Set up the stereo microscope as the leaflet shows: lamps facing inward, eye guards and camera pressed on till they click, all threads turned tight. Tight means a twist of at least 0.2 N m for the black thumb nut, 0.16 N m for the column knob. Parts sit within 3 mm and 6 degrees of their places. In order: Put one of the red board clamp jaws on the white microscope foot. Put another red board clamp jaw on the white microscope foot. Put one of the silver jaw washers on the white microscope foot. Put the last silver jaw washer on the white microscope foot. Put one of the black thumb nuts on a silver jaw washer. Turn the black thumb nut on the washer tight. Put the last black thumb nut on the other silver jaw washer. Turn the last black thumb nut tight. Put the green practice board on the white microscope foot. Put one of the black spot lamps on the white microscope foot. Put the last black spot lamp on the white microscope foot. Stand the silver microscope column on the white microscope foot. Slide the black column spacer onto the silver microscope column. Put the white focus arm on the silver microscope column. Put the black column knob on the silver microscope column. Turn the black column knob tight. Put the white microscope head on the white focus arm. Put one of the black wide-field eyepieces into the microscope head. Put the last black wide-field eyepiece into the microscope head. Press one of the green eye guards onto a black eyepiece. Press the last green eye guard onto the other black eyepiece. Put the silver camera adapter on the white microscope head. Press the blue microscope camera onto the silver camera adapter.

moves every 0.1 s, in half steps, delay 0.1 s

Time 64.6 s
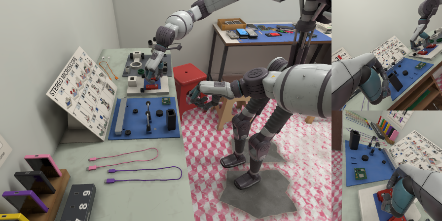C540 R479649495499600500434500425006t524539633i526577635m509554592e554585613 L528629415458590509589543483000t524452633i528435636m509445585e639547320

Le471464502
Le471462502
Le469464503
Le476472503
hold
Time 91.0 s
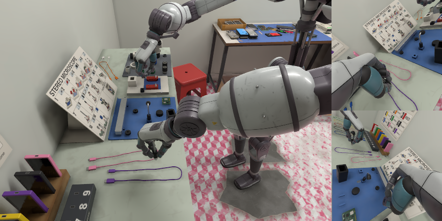C540 R471621465499600501431500428000t525550632i528566633m509556579e533583586 L487638362500600500594500466005t521456652i534432654m509429654e609531328

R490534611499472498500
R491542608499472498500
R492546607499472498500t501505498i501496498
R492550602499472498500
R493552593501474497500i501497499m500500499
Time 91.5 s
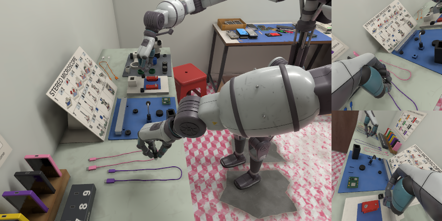C540 R469631494499600501452500412000t524550632i528566634m509556579e544575609 L487638362500600500594500466005t521456652i534432654m509429654e609531328

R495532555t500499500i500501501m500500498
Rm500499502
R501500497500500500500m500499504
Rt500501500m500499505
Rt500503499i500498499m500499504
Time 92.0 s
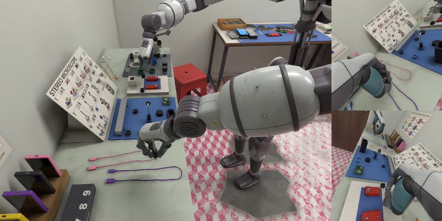C540 R469636503500600500460500408000t524549632i528567635m509555581e548573615 L487638361500600500594500466005t521456652i534432654m509429654e609531328

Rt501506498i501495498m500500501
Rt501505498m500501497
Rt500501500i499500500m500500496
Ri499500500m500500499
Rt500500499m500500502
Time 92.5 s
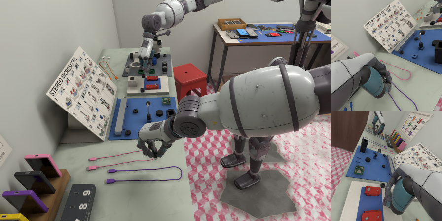C540 R469636503500600501460500408000t524550632i528566635m509555580e548573615 L487638362500600500594500466005t521456652i534432654m509429654e609531328

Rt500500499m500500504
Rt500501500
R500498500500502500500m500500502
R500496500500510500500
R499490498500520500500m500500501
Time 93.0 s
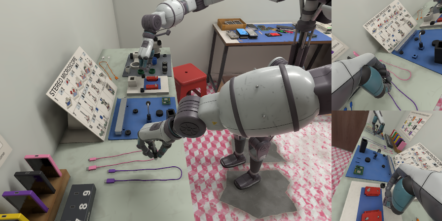C540 R469636503500600501459500409000t524549633i528567635m509555584e548573615 L487638362500600500594500466005t521456652i534432654m509429654e609531328

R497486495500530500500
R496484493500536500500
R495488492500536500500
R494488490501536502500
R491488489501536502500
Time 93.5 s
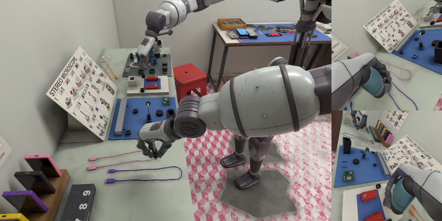C540 R468633502500600500434501425000t524549633i528567635m509555585e549573615 L487638362500600500594500466005t521456652i534432654m509429654e609531328

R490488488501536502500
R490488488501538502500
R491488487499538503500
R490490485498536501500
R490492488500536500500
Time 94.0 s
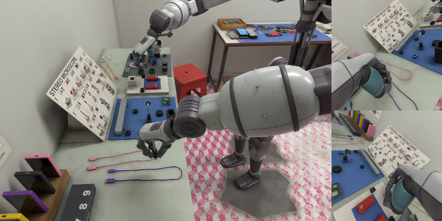C540 R465629498500600499411500454000t524549633i528567635m509555585e547580610 L487638362500600500594500466005t521456652i534432654m509429654e609531328

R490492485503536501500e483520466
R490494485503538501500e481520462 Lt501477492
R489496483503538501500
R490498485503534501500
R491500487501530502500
